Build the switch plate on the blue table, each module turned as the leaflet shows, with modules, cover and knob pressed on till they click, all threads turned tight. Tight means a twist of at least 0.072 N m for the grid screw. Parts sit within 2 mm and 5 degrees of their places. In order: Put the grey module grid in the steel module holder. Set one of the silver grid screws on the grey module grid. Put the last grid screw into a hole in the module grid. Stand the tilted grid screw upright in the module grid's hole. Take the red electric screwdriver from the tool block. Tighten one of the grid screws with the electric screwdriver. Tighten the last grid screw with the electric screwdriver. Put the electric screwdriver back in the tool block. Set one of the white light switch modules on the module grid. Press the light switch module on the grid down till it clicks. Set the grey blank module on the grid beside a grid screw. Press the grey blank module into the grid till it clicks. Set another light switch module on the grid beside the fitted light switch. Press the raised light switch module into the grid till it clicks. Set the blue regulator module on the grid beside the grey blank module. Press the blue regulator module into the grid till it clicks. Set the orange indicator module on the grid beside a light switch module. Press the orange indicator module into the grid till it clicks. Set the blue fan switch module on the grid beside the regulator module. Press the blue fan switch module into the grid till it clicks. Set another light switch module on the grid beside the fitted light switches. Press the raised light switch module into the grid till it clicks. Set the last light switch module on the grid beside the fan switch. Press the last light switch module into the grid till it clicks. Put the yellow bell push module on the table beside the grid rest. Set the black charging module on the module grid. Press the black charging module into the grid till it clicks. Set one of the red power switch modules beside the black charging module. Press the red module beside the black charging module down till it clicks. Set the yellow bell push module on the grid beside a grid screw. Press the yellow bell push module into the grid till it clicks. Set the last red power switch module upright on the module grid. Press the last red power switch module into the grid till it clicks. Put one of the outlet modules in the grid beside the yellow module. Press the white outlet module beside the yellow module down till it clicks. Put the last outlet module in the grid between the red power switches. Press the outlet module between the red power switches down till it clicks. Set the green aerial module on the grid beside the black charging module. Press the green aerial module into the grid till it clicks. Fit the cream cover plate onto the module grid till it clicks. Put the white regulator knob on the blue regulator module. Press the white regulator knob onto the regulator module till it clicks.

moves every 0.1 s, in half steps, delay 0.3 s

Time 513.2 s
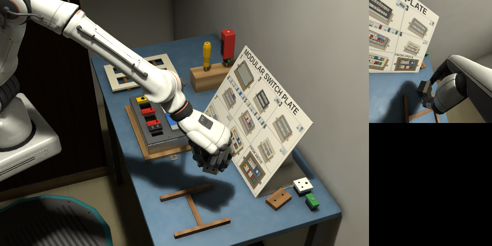C542 R519755489500600491594497465022t522536676i521595678m509564589r486561579l469559572e399640523

R476506527474526516500
R469518532470532520500
R466528537465538524500
R463538540464542529500
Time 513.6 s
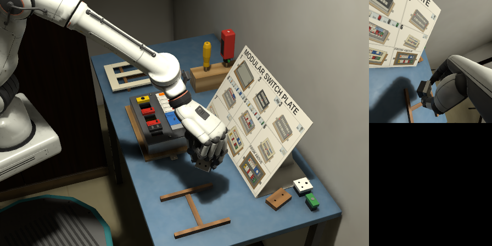C542 R514756494489597478587498450022t522536676i521595678m509564589r486561579l469559572e400640529

R462546542468542531500
R462556542470542535500
R463562537473540537500
R466566533478534534500
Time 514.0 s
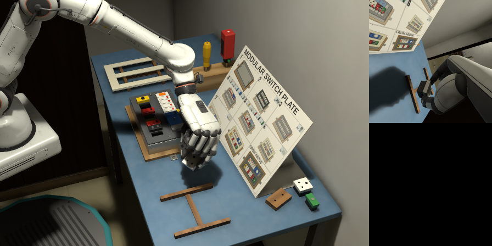C542 R504763501463585463569498427022t522536676i521595678m509564589r486561579l469559572e415650538

R478560521486524522500
R489542509495512511500
R493522503
hold
